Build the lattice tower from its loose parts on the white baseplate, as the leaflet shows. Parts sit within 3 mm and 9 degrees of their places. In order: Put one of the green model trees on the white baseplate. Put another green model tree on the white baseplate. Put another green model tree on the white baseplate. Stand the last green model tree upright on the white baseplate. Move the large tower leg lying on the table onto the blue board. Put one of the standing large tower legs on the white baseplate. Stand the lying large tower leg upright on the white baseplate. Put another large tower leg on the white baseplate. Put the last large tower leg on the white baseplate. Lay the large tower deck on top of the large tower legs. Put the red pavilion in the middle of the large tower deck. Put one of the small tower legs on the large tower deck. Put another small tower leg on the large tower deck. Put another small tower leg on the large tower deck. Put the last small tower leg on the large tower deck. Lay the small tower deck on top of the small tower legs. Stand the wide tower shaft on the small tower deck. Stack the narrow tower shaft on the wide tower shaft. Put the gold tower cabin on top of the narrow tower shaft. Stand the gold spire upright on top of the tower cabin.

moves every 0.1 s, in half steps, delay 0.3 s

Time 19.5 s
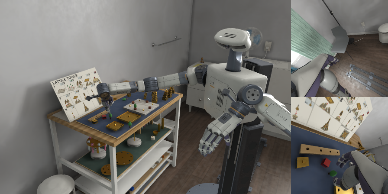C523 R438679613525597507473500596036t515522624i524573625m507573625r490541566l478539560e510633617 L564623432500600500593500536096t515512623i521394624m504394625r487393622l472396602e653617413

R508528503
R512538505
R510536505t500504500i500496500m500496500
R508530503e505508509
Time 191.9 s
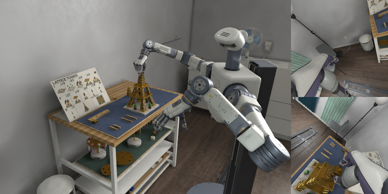C523 R494629662499600500443500418013t515528624i516565625m506545563r490542556l478542551e581607691 L527623463500600500600500501096t515512623i521394624m504394625r487393622l472396602e604618414

Rt502509498i501491498
R500500500t500499500i500499500
Rt500498500i500502500
Rt500496500i500504500
Rt500494500i500507500m500499503r500499502l500499501
R500496500t500494500m500499506r500497503l501497503e500490498
R500480500m500500506r500499506l500498505
R500462502i499501500m500500506r500500504l500499503
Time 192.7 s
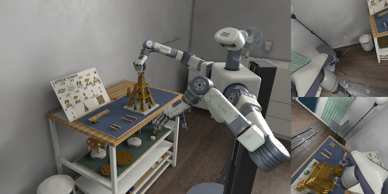C523 R494629662499600500443500418018t515524624i516569625m506545563r490542556l478542551e581607691 L527623463500600500600500501096t515512623i521394624m504394625r487393622l472396602e604618414

R495456510500508500500m500500505r500499503l500500502
R490466521500516500500m500500504r500500502l501500502
R483494535500526500500r500500502
R480522542500534500500t500504500i500497500m500500502r500501503l501500503
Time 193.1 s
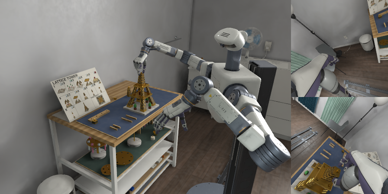C523 R494626662499600500443500418025t515519624i515574625m506544570r490540562l478539555e581606691 L527623463500600500600500501096t515512623i521394624m504394625r487393622l472396602e604618414

R477538548500540500500t500505500i500496500m500500501l500500502
R477540548500540500500t500503500i500497500l500500502
R478538546500540500500t500505499i501494499m500500499
R478540546500540500500t500499500i501500500m499500500
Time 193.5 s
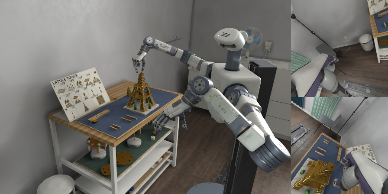C523 R490625669500600500428500430022t515521624i515573625m507544574r490540565l479539558e581605691 L527623463500600500600500501096t515512623i521394624m504394625r487393622l472396602e604618414

R476540546500540500500t500505499i500495499m500500499r500500499l500500499
R478540546500540500500t500497501i499502501m500500501r500499500l501500500
R478538546500540500500t500503500i500497500m500500499r500500499
R478538546502540500500t500498501i500503501m500500501r500500501l500500501
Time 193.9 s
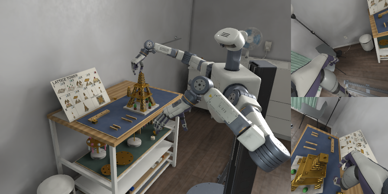C523 R486632678500600500412500452017t515524624i516569625m506544574r490540566l479539559e583607692 L527623463500600500600500501096t515512623i521394624m504394625r487393622l472396602e604618414

R478538546502540500500i500502500
R478538544502540500500
R478540546500540502500t500499500
R478540544500538502500
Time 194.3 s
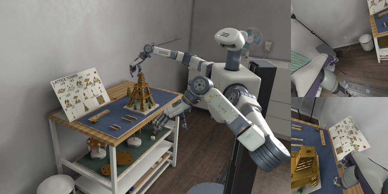C523 R481640687501600500403501477017t515525624i516569626m506543574r490540566l479539560e584608692 L527623463500600500600500501096t515512623i521394624m504394625r487393622l472396602e604618414

R478538546500538500500
R476538546502540500500e480500494
R476540546502540500500e479500492
R478538546502540500500
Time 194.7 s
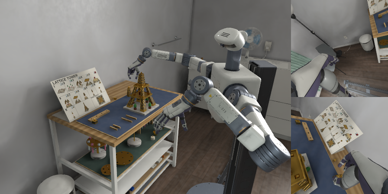C523 R477647695500600500400500501019t515523624i515571625m506544574r490540566l479539560e583610692 L527623463500600500600500501096t515512623i521394624m504394625r487393622l472396602e604618414

R478540544500540500500
R478538546500540500500
R478540546500540500500
R480542544502540500500
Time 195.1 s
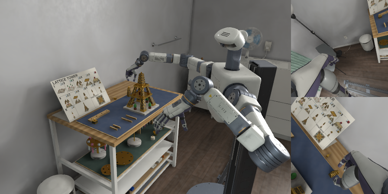C523 R472655705501600500405501531019t515523624i515571625m506544574r490540566l479539560e578610690 L527623463500600500600500501096t515512623i521394624m504394625r487393622l472396602e604618414

R483544535502536500500
R488542525502532500500
R493530513502520500500
hold
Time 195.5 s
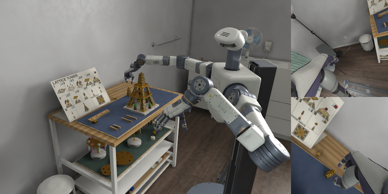C523 R468663713500600499416501555019t515523624i515571625m506544574r490540566l479539560e571612687 L527623463500600500600500501096t515512623i521394624m504394625r487393622l472396602e604618414

hold
hold
R502514500500502500500
R500530500
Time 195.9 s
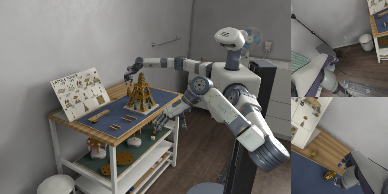C523 R467668716500600500423500564019t515523624i515571625m506544574r490540566l479539560e567614685 L527623463500600500600500501096t515512623i521394624m504394625r487393622l472396602e604618414

R500542500498502500500
R500538502t500505500i500495500
R500530500
R500522500t500501500i500499500
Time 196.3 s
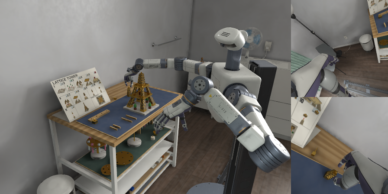C523 R467671716500600500424500565019t515523624i515571625m506544574r490540566l479539560e567615685 L528623463500600500600500501096t515512623i521394624m504394625r487393622l472396602e604618414

Rt500506499i500495499m500500499r500500499l500500499
Rt500499500i499500500m499500500l501500500
Rt500505499i500494499m500500499l500500499
Rt500503500i500497500m500500501l501500500
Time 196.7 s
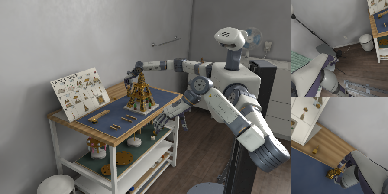C523 R467677716500600499424501565013t515527624i515567625m506544574r490540566l479539560e566617684 L527623463500600500600500501096t515512623i521394624m504394625r487393622l472396602e604618414

Ri500496500r500500501
Rt500502501i500497501
Rt500498500i500498500
Rt501505498i501495498m500500499r500500499
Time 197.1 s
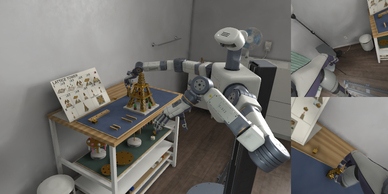C523 R467677716500600499424501565007t515531624i515563625m506543574r490540566l479539559e566618684 L527623463500600500600500501096t515512623i521394624m504394625r487393622l472396602e604618414

R500502500t501512496i502490496m500500497r500500497l500500498
Rt501518495i502486495l500500497
Rt501516495m500500497r500500497
R500492500i502486495m500500497r500500497l501500497
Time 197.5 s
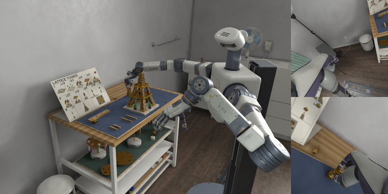C523 R467677716500600499424501565006t515531624i516560625m506544574r490540566l479539559e566618684 L527623463500600500600500501096t515512623i521394624m504394625r487393622l472396602e604618414

R500478500m500500497r500500497e506484503
R502456496m500500497r500500497l501501498
R505434490m500500497r500500497l500500498
R512420477
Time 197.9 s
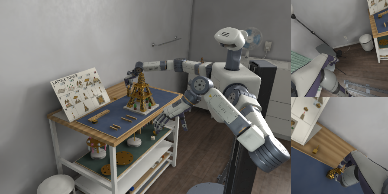C523 R467677716500600499424501565004t515533624i516560625m506544570r490540562l479539556e566618684 L527623463500600500600500501096t515512623i521394624m504394625r487393622l472396602e604618414

R520412460500498500500m500500497r500501497l500500498
R527408444500496500500
R532408437500496500500m500500497l500501499
R532410435500496500500
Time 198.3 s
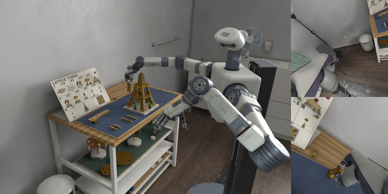C523 R468664713500600500424500565004t515533624i516560625m507544567r491540559l479539553e569613686 L527623463500600500600500501096t515512623i521394624m504394625r487393622l472396602e604618414

R532410433500496500500m500501498r499501499l500501499
R532412433500496498500
R532412433498496498500e514474503
R532412433498496498500r500502499l500501500
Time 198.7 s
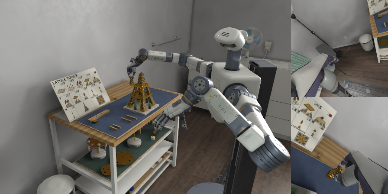C523 R474646701499600500422499563004t515533624i516560625m507544564r491541557l479540552e576609689 L527623463500600500600500501096t515512623i521394624m504394625r487393622l472396602e604618414

R532410433498496500500
R532412433500496500500
R532412433500496498500
R532410433498496498500
